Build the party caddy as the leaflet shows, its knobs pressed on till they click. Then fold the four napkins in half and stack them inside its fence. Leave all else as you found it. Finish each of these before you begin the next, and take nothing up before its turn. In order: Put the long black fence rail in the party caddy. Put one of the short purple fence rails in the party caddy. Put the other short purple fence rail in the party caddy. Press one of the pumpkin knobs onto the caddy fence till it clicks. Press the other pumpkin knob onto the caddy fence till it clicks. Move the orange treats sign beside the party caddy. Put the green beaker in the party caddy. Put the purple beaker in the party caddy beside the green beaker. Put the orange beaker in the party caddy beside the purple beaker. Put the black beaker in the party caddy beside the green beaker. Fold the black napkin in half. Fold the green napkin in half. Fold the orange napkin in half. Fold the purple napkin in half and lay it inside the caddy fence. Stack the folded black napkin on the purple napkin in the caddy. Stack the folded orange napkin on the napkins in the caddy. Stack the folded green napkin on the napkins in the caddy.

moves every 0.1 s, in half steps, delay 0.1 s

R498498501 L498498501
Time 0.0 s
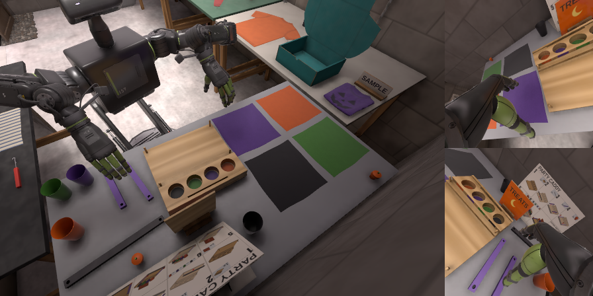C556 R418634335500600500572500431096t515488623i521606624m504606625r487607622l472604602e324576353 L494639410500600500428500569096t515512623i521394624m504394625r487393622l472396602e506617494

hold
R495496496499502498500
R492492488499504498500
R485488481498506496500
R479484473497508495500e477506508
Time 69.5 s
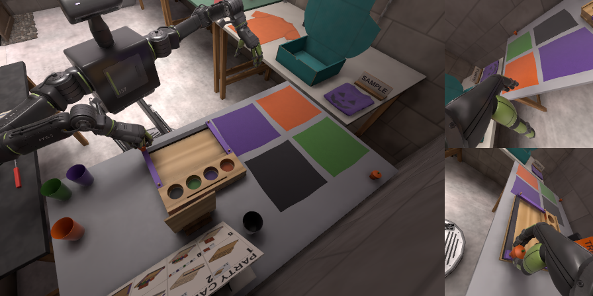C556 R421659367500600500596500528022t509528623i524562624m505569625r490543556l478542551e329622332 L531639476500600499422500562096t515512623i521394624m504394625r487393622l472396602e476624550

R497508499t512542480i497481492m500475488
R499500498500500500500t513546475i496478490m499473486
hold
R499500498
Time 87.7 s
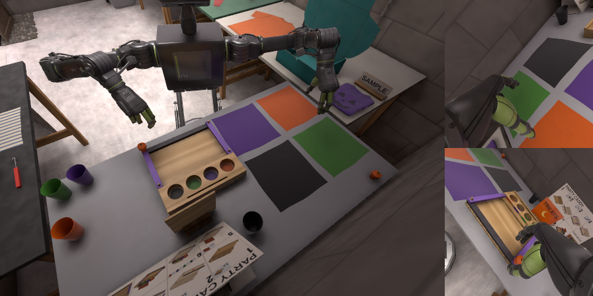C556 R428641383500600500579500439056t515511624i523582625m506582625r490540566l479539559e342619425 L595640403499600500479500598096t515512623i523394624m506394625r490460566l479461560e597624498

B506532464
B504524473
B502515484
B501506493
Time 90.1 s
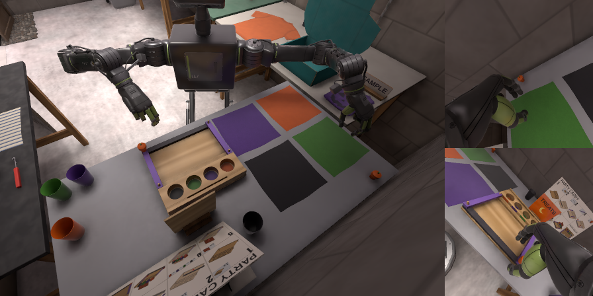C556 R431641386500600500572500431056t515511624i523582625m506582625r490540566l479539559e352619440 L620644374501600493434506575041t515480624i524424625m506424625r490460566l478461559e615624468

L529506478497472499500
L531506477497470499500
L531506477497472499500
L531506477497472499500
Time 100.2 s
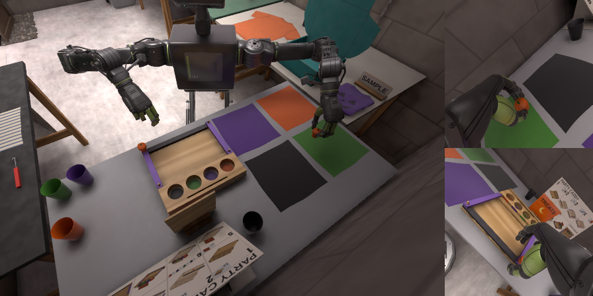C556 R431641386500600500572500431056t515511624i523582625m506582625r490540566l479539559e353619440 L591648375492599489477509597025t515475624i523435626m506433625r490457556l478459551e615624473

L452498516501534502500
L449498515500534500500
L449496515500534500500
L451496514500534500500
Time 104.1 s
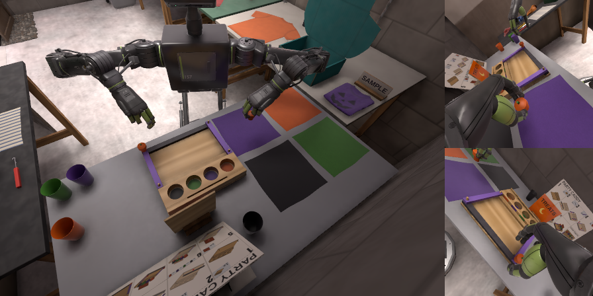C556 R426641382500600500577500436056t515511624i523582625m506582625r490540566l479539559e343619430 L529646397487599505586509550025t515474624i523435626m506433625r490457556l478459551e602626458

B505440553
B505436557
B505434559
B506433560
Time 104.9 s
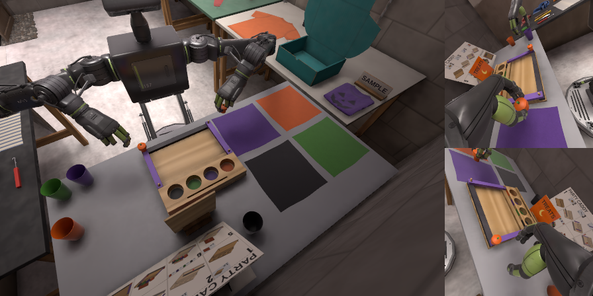C556 R408641358500600500594500465056t515511624i523582625m506582625r490540566l479539559e315618376 L500646406486599500565509576025t515474624i523435626m506433625r490457556l478459551e549626488

B503456540
B502465532
B502474523
B501484514
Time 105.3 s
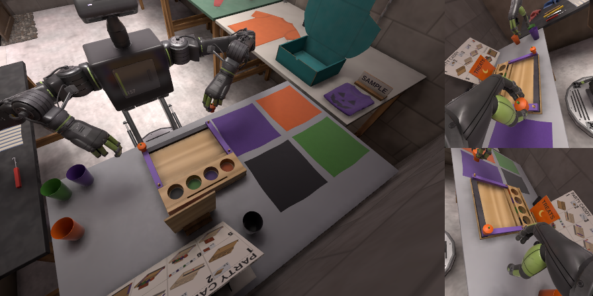C556 R403641348500600500597500477056t515511624i523582625m506582625r490540566l479539559e309618354 L489646406487599499555508583025t515474624i523435626m506433625r490457556l478459551e528626494

Lt500481494i499511496m501508497
hold
hold
hold
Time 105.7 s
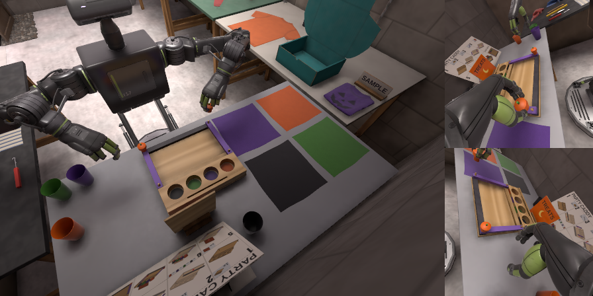C556 R403641346500600500598500479056t515511624i523582625m506582625r490540566l479539559e308618350 L487646406486599499553509584025t513475624i524436625m507433625r490457556l478459551e524626495

Lt503480494i498509497
hold
hold
hold
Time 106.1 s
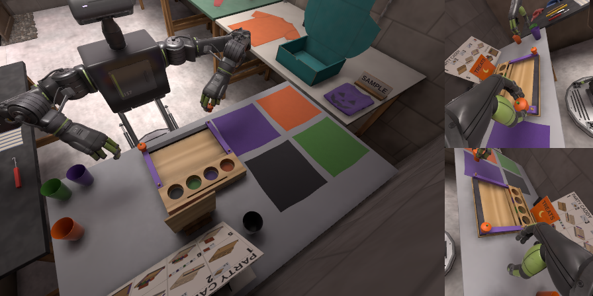C556 R403641346500600500598500479056t515511624i523582625m506582625r490540566l479539559e308618350 L487646406486599499553509584025t513475624i524436625m507433625r490457556l478459551e524626495

hold
L499502498
L496506497t504480495i498510497
L495512496501500497500
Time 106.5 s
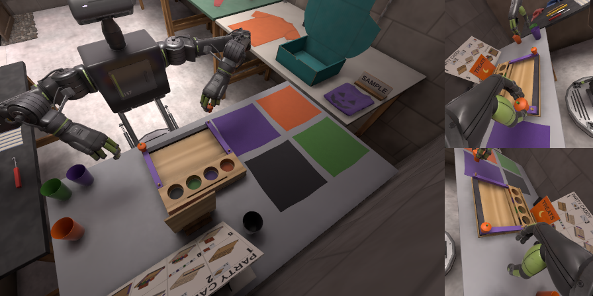C556 R403641346500600500598500479056t515511624i523582625m506582625r490540566l479539559e308618350 L487646406486599498553509584025t513474624i524435625m507433625r490457556l478459551e524626495

L495518494
L494522492501500497500
L494526492500500496500
L495524494
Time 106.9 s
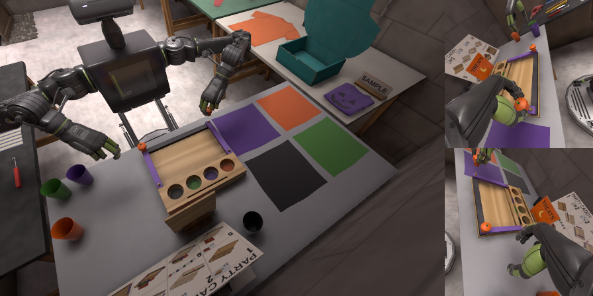C556 R403641346500600500598500479056t515511624i523582625m506582625r490540566l479539559e308618350 L486651405488599499553507584025t515475624i523435625m507433625r490457556l478459551e524627494

L495522496
L497520499
L500516500
L500508500
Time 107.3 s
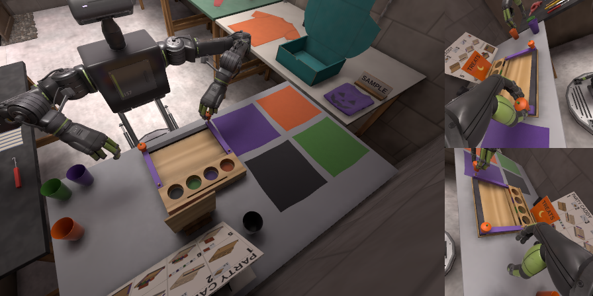C556 R403641346500600500598500479056t515511624i523582625m506582625r490540566l479539559e308618350 L485656404489599499554507584025t515475624i523435625m507433625r490457556l478459551e524628494

L500504500
L500502500
hold
hold
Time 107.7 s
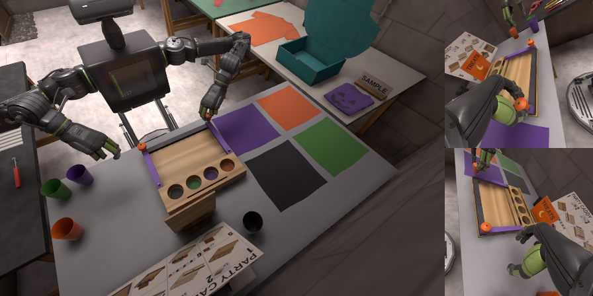C556 R403641346500600500598500479056t515511624i523582625m506582625r490540566l479539559e308618350 L485657404489599499554507584025t515475624i523435625m507433625r490457556l478459551e524628494

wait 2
L498500501
L500502500
L500504500
L500504500
L500504500
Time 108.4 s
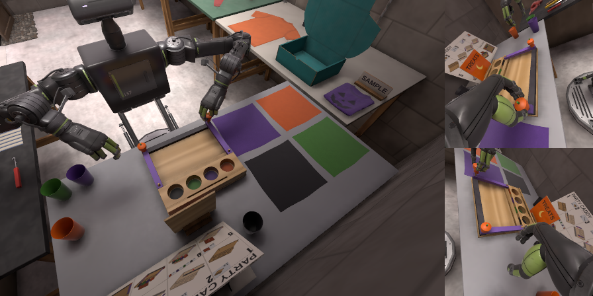C556 R403641346500600500598500479056t515511624i523582625m506582625r490540566l479539559e308618350 L485658404489599499554507584025t515475624i523435625m507433625r490457556l478459551e524628494

L500504500
hold
L498502501
L498504501
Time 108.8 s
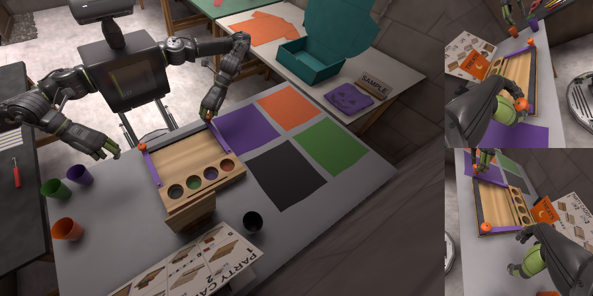C556 R403641346500600500598500479056t515511624i523582625m506582625r490540566l479539559e308618350 L485659404489599499554507584025t515475624i523435625m507433625r490457556l478459551e524629494

L500504500
L500504500
L500504500
L500504500
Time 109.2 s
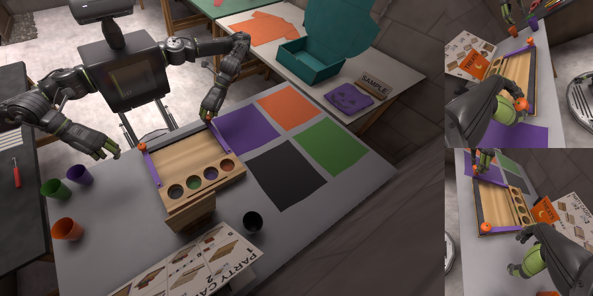C556 R403641346500600500598500479056t515511624i523582625m506582625r490540566l479539559e308618350 L485660404489599499554507584025t515475624i523435625m507433625r490457556l478459551e524629495

L500502500
L500502500t504480494m499509497
L500504500
L498504501
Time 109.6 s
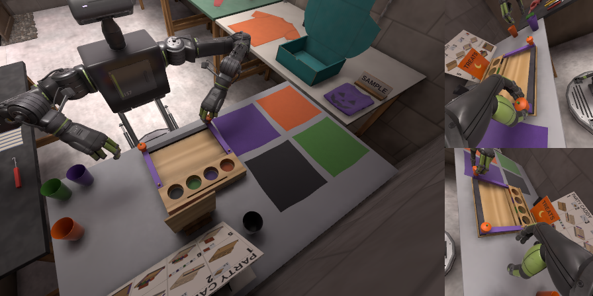C556 R403641346500600500598500479056t515511624i523582625m506582625r490540566l479539559e308618350 L485661404489599499554507584025t516475624i523435625m506434625r490457556l478459551e524629495

L498502501
L500502500
L500504500502500499500
Lt501480494m500508497
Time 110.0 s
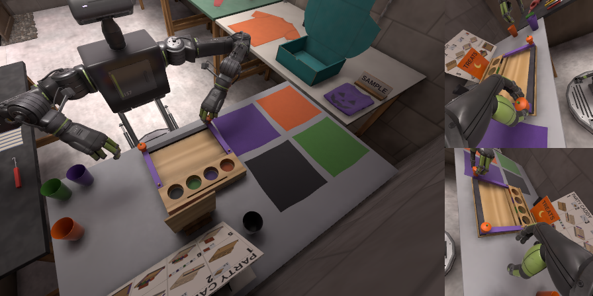C556 R403641346500600500598500479056t515511624i523582625m506582625r490540566l479539559e308618350 L485662404490599499554507584025t517474624i523435625m506434625r490457556l478459551e524629495

L499506503
L499506503500500500500
L500498500
hold
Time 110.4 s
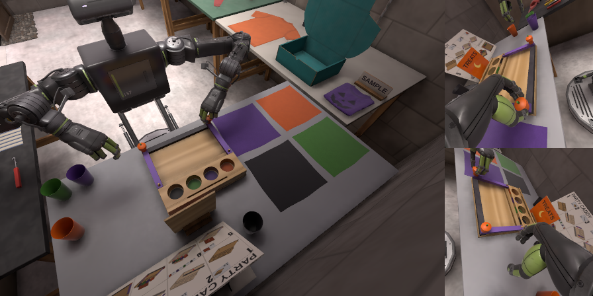C556 R403641346500600500598500479056t515511624i523582625m506582625r490540566l479539559e308618350 L485662404490599499553506584025t517474624i523435625m506434625r490457556l478459551e524629495

L500500500
Lt500480494
hold
hold
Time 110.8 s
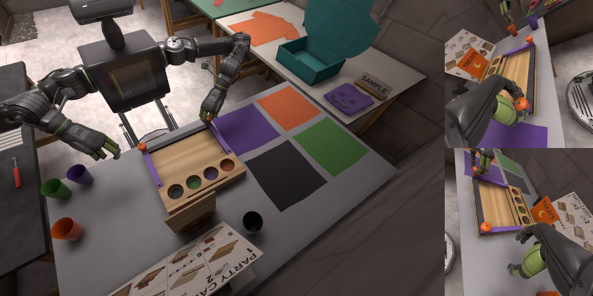C556 R403641346500600500598500479056t515511624i523582625m506582625r490540566l479539559e308618350 L485662404490599499554506584025t516474624i523435625m506434625r490457556l478459551e524629494

hold
Lt502468488i498516495m500514494r500500501l501500501
Lt504455477i497524491m499521490
Lt505454476m499522489
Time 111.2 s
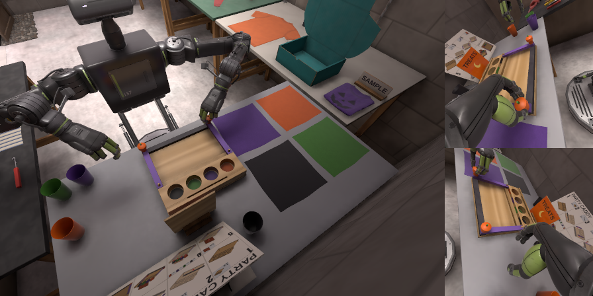C556 R403641346500600500598500479056t515511624i523582625m506582625r490540566l479539559e308618350 L485662404490599499554506584024t516474624i523435625m507434625r490457556l478459551e524629494

L501502502t505454476i496525490m499523489r500500499
L500504500
L498506501l500500499
L500510500
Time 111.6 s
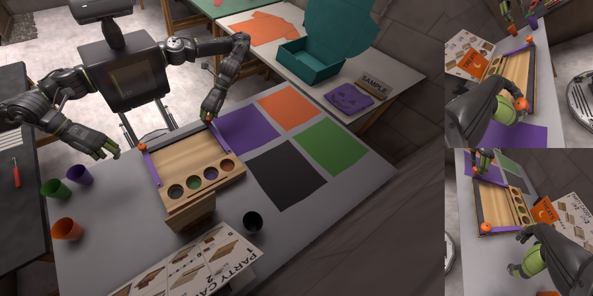C556 R403641346500600500598500479056t515511624i523582625m506582625r490540566l479539559e308618350 L485662404490599499553506584025t515474624i520435625m508434625r490457556l479459551e524629495

L500512500
L500514500
L501516502
L503518501
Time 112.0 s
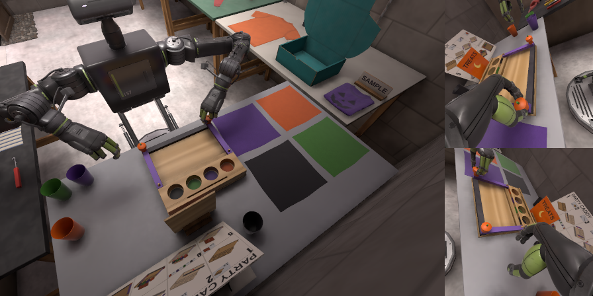C556 R403641346500600500598500479056t515511624i523582625m506582625r490540566l479539559e308618350 L485662404490599499553506584025t515474624i520435625m508434624r490457556l478459551e524629495

L502518499
L502520499
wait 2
L503514501t505459481i501523492m497519492
L503510501t504464485i501520493m497517493
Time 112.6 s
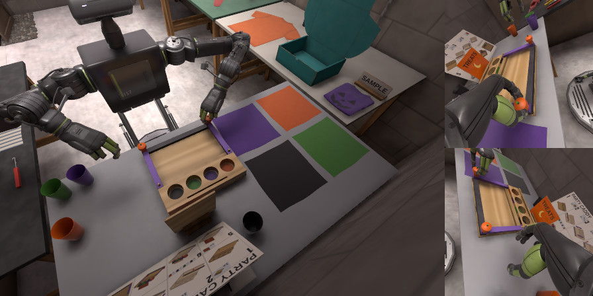C556 R403641346500600500598500479056t515511624i523582625m506582625r490540566l479539559e308618350 L485662404490599498553507584025t515474624i520435625m508434624r490457556l478459551e524629495

L502506499t503468487i500518494m498515494
L500502500t503471490i498516495m500514495
L500500500t502472490m500513495
L500498500t502474491i499515495
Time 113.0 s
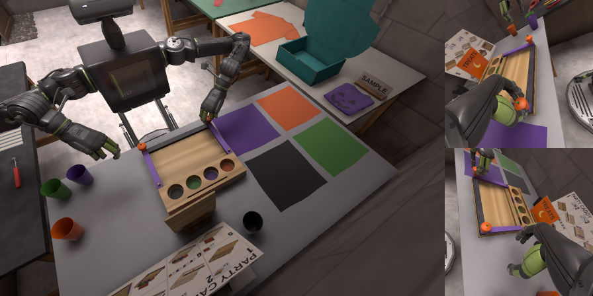C556 R403641346500600500598500479056t515511624i523582625m506582625r490540566l479539559e308618350 L485662404490599499554506584024t515474624i523435625m506434625r490457556l478459551e524629495

Lt502475492m500512496
Li498514496
Lt502476493
Lm500511496
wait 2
L501496502
L501494502t502476493
L498494501
hold
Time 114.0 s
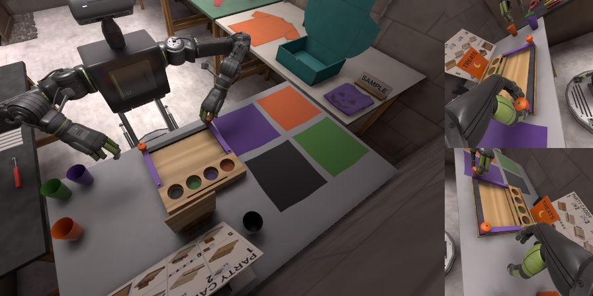C556 R403641346500600500598500479056t515511624i523582625m506582625r490540566l479539559e308618350 L485662404490599500553506584025t516474625i524435626m506433625r490457556l478459551e524629495

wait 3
L501496502t501488497i499507498m500506498
L501498502t500499500i500500501m500501500
Lt500502500i500498500m500498500
Lt500504500i500496500m500496500
Lt500509500i500489499m500490500r500501502l500501501
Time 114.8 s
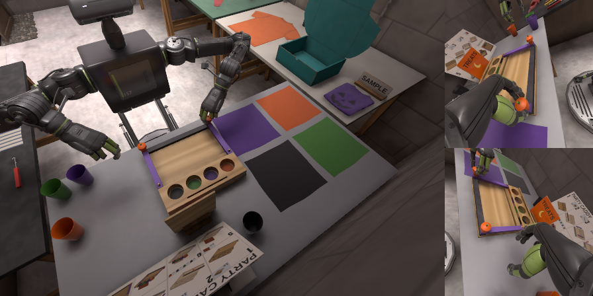C556 R403641346500600500598500479056t515511624i523582625m506582625r490540566l479539559e308618350 L485662404490599499553506584029t516476625i524433626m506431626r490457556l478459551e524629495

L498500501t500511500i500485499m500486500r500503503l501502505
Lt500507499i500490499m500492499r500502506l500501504
Li500496500m500498500r500501504l500501503
Rt500505500i500495500m500495500 L500498500t500503500i500498500m500498500l500501504
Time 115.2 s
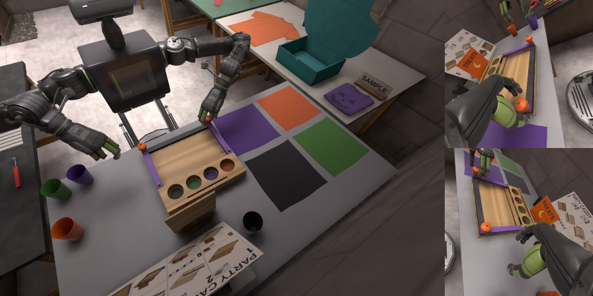C556 R403641346500600500598500479056t515511624i523582625m506582625r490540566l479539559e308618350 L485662404490599499553506584051t515486624i524420625m506420625r490460560l478460555e524629495

R505496497500502500500 L500494500r500500502l501501504
R512494492500506500500t500505500i500495500m500495500 L500488500l501500504
R521490484500510500500t500504500i500496500m500496500 L500480500r500500502
R533488476500516500500t500501500i500499500m500499500 L501470502r500500502
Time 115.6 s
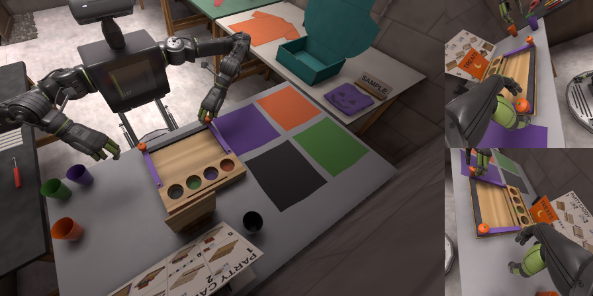C556 R404640345500600500597500477047t515516624i523577625m506577625r490540566l479539559e309618349 L485661404490599499554506584056t515489625i524418625m506418625r490459563l479461558e524629494

R546484467500520500500t500506499i500497500m500497499r500500499l500501499 L505462502r500500502
R555478458500526500500t500502500i500499500m500499500r500501500l500501500 L511460503r500500502
R560476455498528501500t500508499i500496500m500495499r500501499l501500499 L524460508
R562476454497530499500t500501500i500499500m500499500r500500501l501500501 L539466514
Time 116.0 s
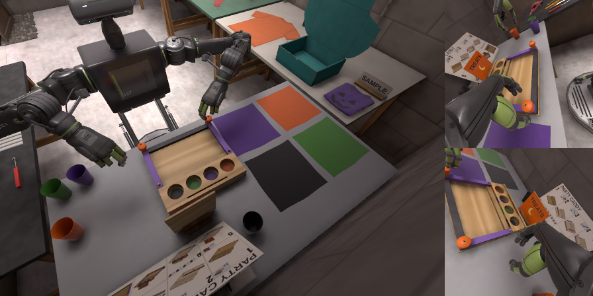C556 R415636337500600501592500460039t515520624i523574625m506574625r490540566l478539559e319615343 L487652404490599499554506584056t515489625i524418625m506418625r490459565l479461560e524628493

R564474453499532498500t500498500i500501500m500501500e570468479 L557472518
R565472452499532498500i500502500l500500501 L570478522
R565474452498530501500 L576484526
R564478453498528501500 L577486527500496500500
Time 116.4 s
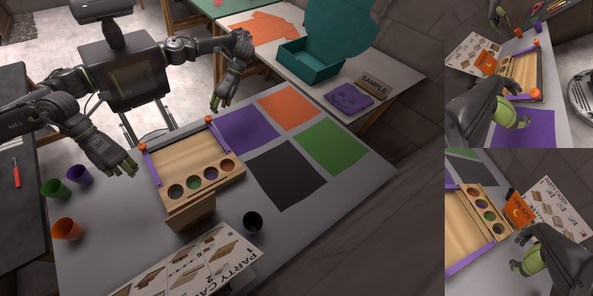C556 R429631327500600501580500440040t515520624i523574625m506574625r490540566l479539560e335609338 L500647409490599499553506584056t515489625i524418625m506418625r490459566l479461560e523627497

R565478452497528499500 L576488528499492498500
R566480454499526498500 L573490532501486497500
R568486458499522498500e581478503 L567494533503480496500
R569490460497516499500e581480508 L560494534503476496500
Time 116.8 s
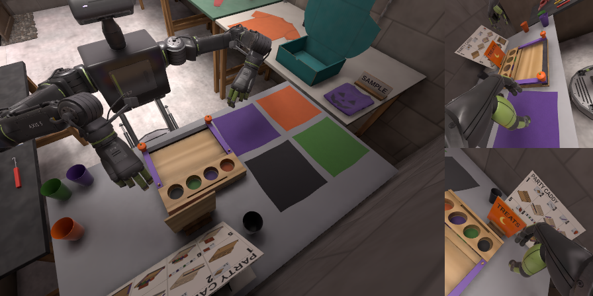C556 R444627317500600501567501426040t515519624i523575625m506575625r490540566l479539560e353604337 L517645415490600499547506588056t515489625i524418625m506418625r490459566l479461560e521626503

R570492461497514499500 L556496534503470496500
R573496462497512499500 L554496535502466495500
R572500465500510500500 L554496535502466495500
R570500466500508500500 L552496536502468495500
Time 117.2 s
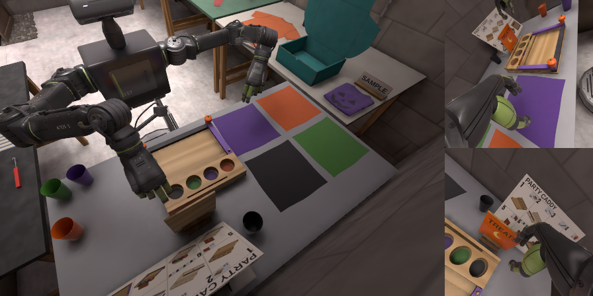C556 R461626308500600500559500419040t515519624i523575625m506575625r490540566l479539560e371601339 L530645422494600498526503597056t515489625i524418625m506418625r490459566l479461560e518624510

R563502470497506499500 L552498536502468495500
R553506472497506499500 L554498535502466495500
R540510477 L552496534503468496500
R530514484499504498500 L548496531503470496500
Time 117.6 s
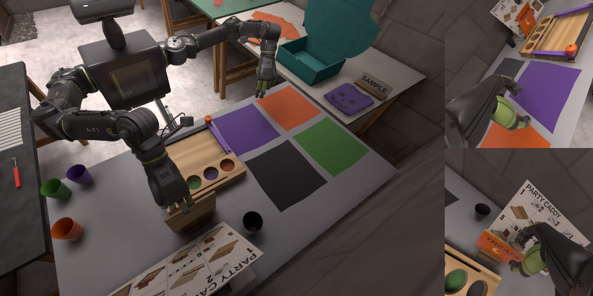C556 R474627302499600500554501416040t515519624i523575625m506575625r490540566l479539560e390601346 L543645430497600499501501600056t515489625i524418625m506418625r490459566l479461560e514623516

R518516491 L542498528503474496500e493502513
R507516496 L534498523503478496500e495504507
R499512498 L524496517501484497500e497502506
R497506499 L513496511501490497500
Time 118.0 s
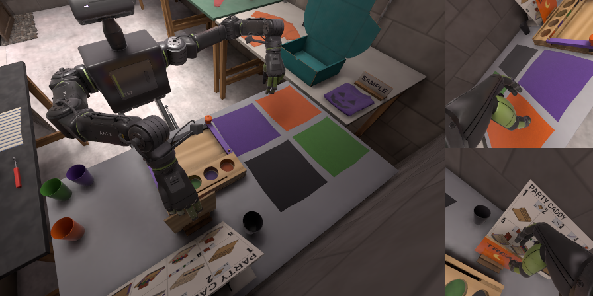C556 R478631300500600500553500415040t515519624i523575625m506575625r490540566l479539560e396604349 L552645436499600500483500599056t515489625i524418625m506418625r490459566l479461560e512623519

hold
R496500502 L498498501
hold
hold
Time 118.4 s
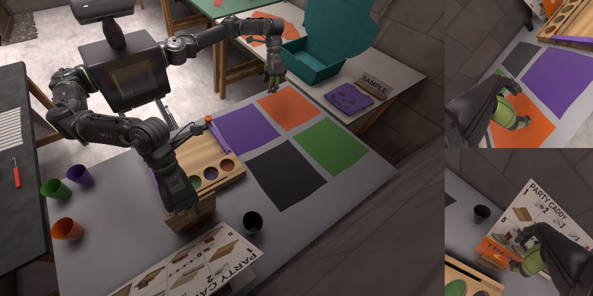C556 R478632300500600500553500415040t515519624i523575625m506575625r490540566l479539560e396604348 L553645437500600500480500598056t515489625i524418625m506418625r490459566l479461560e512623519

hold
hold
hold
R496496502 L496494500
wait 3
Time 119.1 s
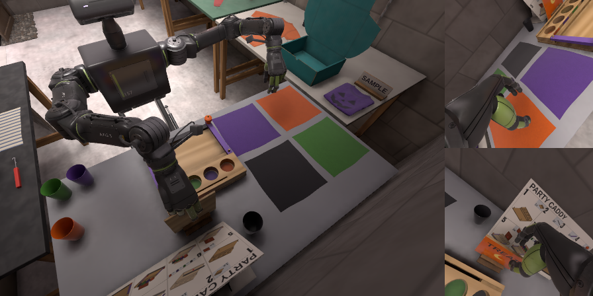C556 R478632300500600500553500415040t515519624i523575625m506575625r490540566l479539560e396604348 L553645436500600500480500598056t515489625i524418625m506418625r490459566l479461560e512623519

R497500499t500505500i500496500m500496500
R497504499
R498510501i500496500m500496500
R496516500t500503500i500496500m500496500
R497518499t500501500i500499500m500499500
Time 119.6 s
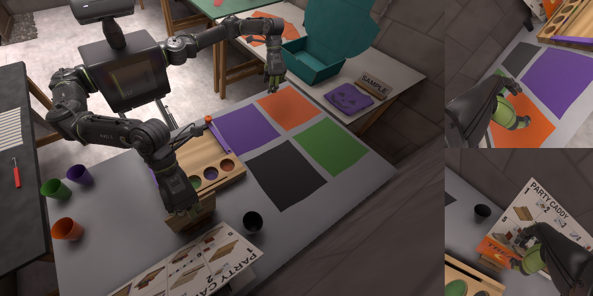C556 R478634300500600500553500415031t515524624i523570625m506570625r490540566l479539560e396605348 L553645436500600500480500598056t515489625i524418625m506418625r490459566l479461560e512623519

R497520499t500509498i500496499m500496499r500500498l500500498
R498520501t500502500i500499500m500499500r500500499l500500499
R497518499t501509498i500495499m500495499r500500498l500500498e496502497
R497512499t500499500i500500501m500499500r500500501l500500501
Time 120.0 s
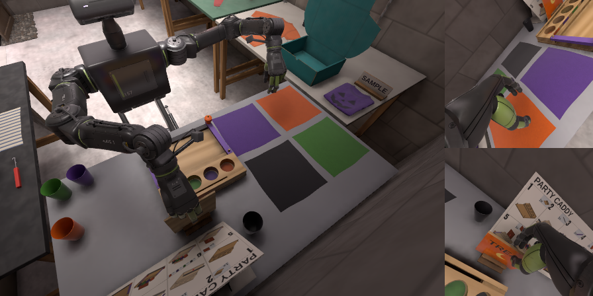C556 R478638300500600500553500415023t515529623i523567625m506567625r490540565l479539559e395607347 L553645436500600500480500598056t515489625i524418625m506418625r490459566l479461560e512623519

R497504499t501508498i500496499m500495499r500500499l500500499 L496498502
R496502502t499495502i500502501m500502501r500500501l500500501
hold
hold
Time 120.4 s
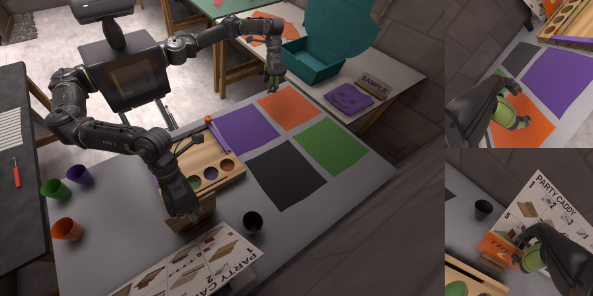C556 R478640300500600500553500415019t516531623i523566625m506565625r490540565l478539559e394607346 L553645437500600500480500598056t515489625i524418625m506418625r490459566l479461560e512622519

Rt500504500i500495500m500496500
Rt500506500
Ri500494500m500495500
Rt500504500i500494500m500496500
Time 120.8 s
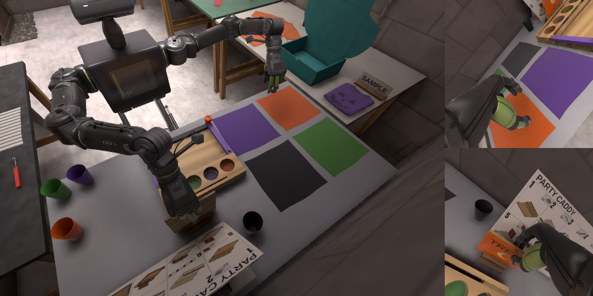C556 R478640300500600500553500415015t515532624i523562626m506563625r490540566l478539559e394607346 L553645437500600500480500598056t515489625i524418625m506418625r490459566l479461560e512622519

Rt500504500i500495500m500496500
Rt500504500i500494500m500495500
Rt500504500i500494500m500495500
Rt500504500i500494500m500495500
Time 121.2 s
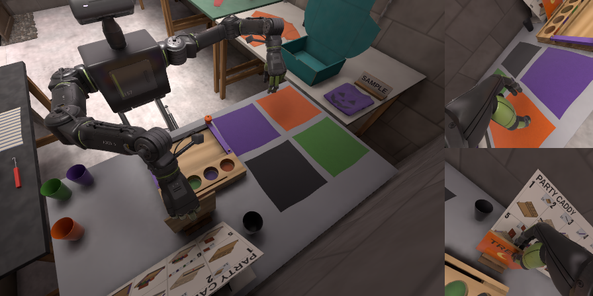C556 R478640300500600500553500415005t515536624i524556626m506558625r490540566l478539559e394607346 L553645437500600500480500598056t515489625i524418625m506418625r490459566l479461560e512622519

Rt500500499i500498499m500495500
Rm500495500
Rt501510497i499494498m500497498
Rt502520493i498490497m500495496r500500497l501500498
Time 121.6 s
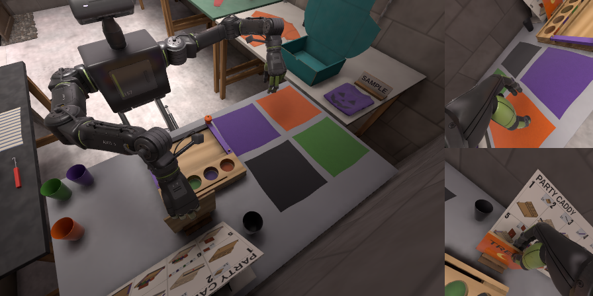C556 R478640300500600500553500415004t515535624i524554625m506553626r490540566l478539559e394607346 L553645437500600500480500598056t515489625i524418625m506418625r490459566l479461560e512622519

Rt503527490i497487496m499492495
Rt502524491i496487495m499491495r500500497l501501497
Rr500500497
Ri496486494r500500497l501500498
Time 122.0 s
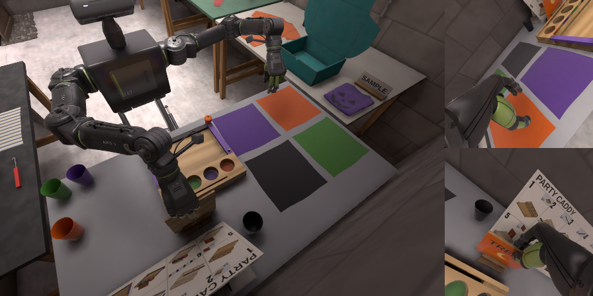C556 R478640300500600500553500415001t515538624i523553626m506554625r490540563l479540556e394607346 L553645437500600500480500598056t515489625i524418625m506418625r490459566l479461560e512622519

Rr500500497l500500498
hold
Ri498486494r500501497l500500498
hold
R497496499l500501498
R497492499r499501498
